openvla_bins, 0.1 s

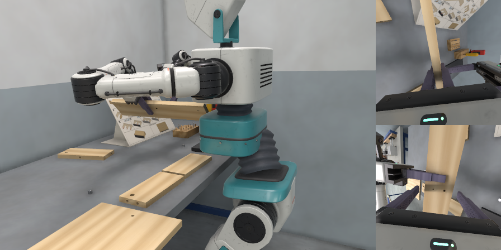R -109 -94 1306, -29 83 -47, 34 55 77, 126. L -156 -66 1314, 34 55 76, 30 -83 47, 18. Base. Camera 420, -3 -98 -21

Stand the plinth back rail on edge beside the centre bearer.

132 119 133 128 128 128 250 128 128 128 128 128 128 0 128 128 128
